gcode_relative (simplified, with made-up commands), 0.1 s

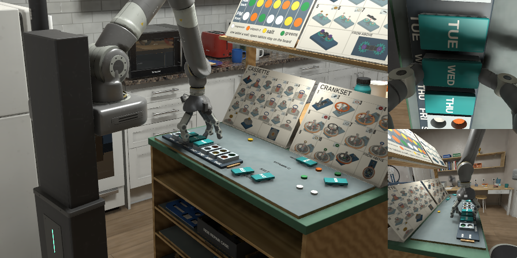R 523 85 56, -3 0 -100, 99 -15 -3, 67, tips 0 -48 176, 30 94 176, 0 42 174, -30 95 176. Base. Camera -734 -1243 702, 65 69 -32, 73 -68 0

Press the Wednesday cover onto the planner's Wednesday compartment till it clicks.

G91 G1 X-0.1 Y0.0 Z-1.7 A0.0 B0.0 C0.0 S52.0
